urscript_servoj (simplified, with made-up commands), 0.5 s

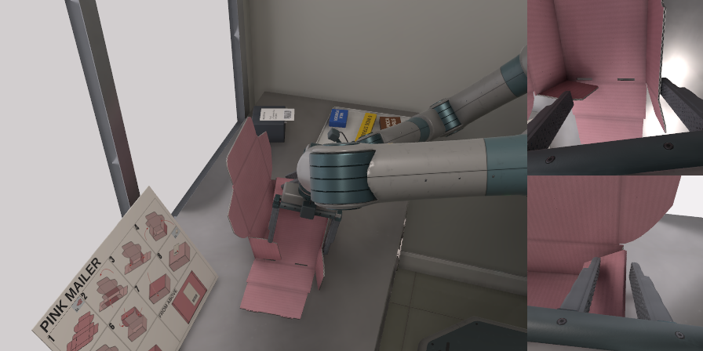R joints 36 21 -61 104 -6 -68 66, 710 -36 82, 83 14 -53, 10 -99 -11, 44. L joints 96 30 -125 105 74 -58 3, 612 180 80, 18 4 -98, -96 -21 -18, 128. Torso joints 782. Base. Camera 313 1112 1051, 30 -73 -61, -93 -35 -4
right: servoj([0.6315, 0.3597, -1.0649, 1.8065, -0.1018, -1.1928, 1.1506])
right: rq_move(168)
left: servoj([1.6721, 0.5312, -2.1783, 1.8331, 1.2916, -1.0120, 0.0476])
left: rq_move(0)
set_torso([0.782])
set_base([0.000, 0.000, 0.0000])

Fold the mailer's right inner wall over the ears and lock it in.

right: servoj([0.6474, 0.3821, -1.0040, 1.7865, 0.0891, -1.1089, 1.1520])
left: servoj([1.6560, 0.5292, -2.1807, 1.8189, 1.2866, -1.0039, 0.0420])
left: rq_move(15)
set_base([0.000, 0.000, 0.0004])
